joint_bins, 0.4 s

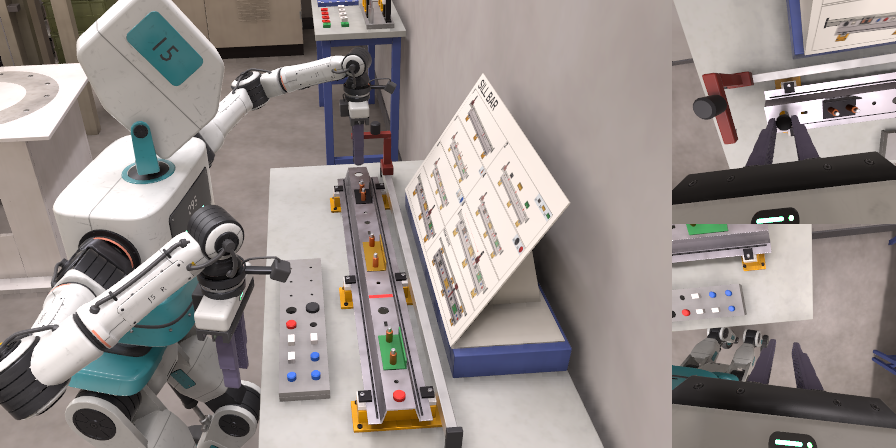R joints 137 72 -104 114 116 -112 45, 338 -349 214, 0 0 -100, 0 -100 0, 31. L joints 120 81 -102 89 -86 108 -158, 396 524 139, 0 0 -100, 24 -97 0, 28. Torso joints 297. Base. Camera 648 -1070 982, -16 82 -55, 98 18 -3

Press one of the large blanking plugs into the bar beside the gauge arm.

128 128 128 128 128 128 128 61 120 130 126 129 127 119 125 38 128 128 128 128
